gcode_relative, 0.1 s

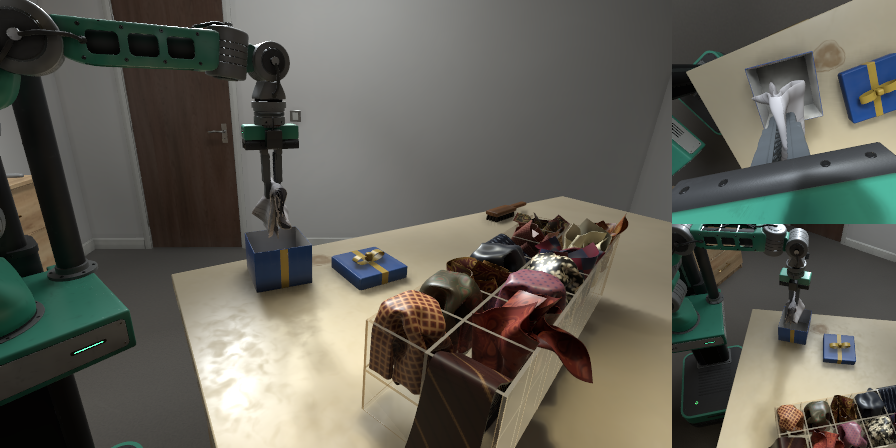R 205 496 1114, 0 -1 -100, 44 90 0, 9. Camera 829 21 1321, -63 69 -34, 73 68 1

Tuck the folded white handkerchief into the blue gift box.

G91 G1 X-4.5 Y2.0 Z0.1 A0.0 B0.0 C0.3 S4.6
